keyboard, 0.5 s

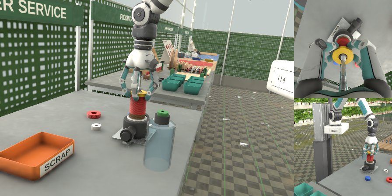R -8 203 776, 0 100 0, -84 0 54, 50, tips 0 -33 147, 32 -11 147, 19 27 146, -19 27 147, -32 -11 147. Base. Camera 353, 2 27 96, 100 -9 0

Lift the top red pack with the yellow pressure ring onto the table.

> r8 x16 thumb 0 3 -2 index -4 2 -3 middle -3 -4 -2 ring 3 -3 -3 little 4 2 -3
